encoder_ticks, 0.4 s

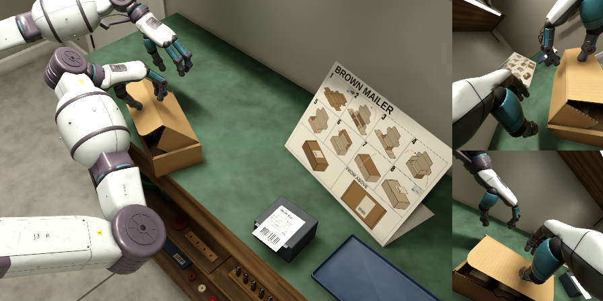R joints 76 20 -64 110 2 -107 75, 744 12 1040, 32 -12 -94, 89 -31 34, 42, tips 21 27 153, 30 89 155, 6 90 155. L joints 86 29 -53 61 102 -67 -62, 898 100 1017, 12 -26 -96, -20 94 -28, 68, tips 21 -14 153, 30 -102 155, 6 -102 155. Torso joints 501. Base. Camera 243 -848 1866, 46 50 -73, 73 -69 -1
2910,2276,1325,3303,2069,830,2897,42,21,27,153,30,89,155,6,90,155,3021,2373,1440,2745,3212,1291,1348,68,21,-14,153,30,-102,155,6,-102,155,501,0,0,2048

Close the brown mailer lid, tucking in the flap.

2911,2275,1325,3302,2068,830,2897,43,21,27,153,30,89,155,6,90,155,3093,2204,1380,2512,3212,1149,1059,68,21,-13,153,30,-103,155,6,-103,155,501,0,0,2048
